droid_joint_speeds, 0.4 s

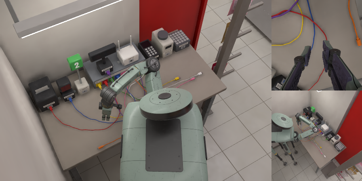R joints -5 108 -57 130 119 -97 53, 294 321 117, 1 14 -99, -100 0 -1, 27. Torso joints 573. Base. Camera -577 99 1771, 54 2 -84, 3 -100 -1

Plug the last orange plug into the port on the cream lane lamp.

[-0.57, 0.02, -0.20, 0.05, -0.08, 0.17, -0.14, 0.78, 0.000, 0.000, 0.000, 0.000]
